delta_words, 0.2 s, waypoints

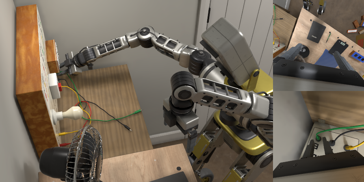R -420 1273 1396, -81 57 11, 23 49 -84, 28. L 106 895 686, 0 100 0, 50 0 -87, 110. Base. Camera 1367, -2 72 70, 100 2 0

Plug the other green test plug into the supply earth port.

R right 37 up 10 near 14 tipnear 2 ccw 15 tipright 1 L right 0 B500500501
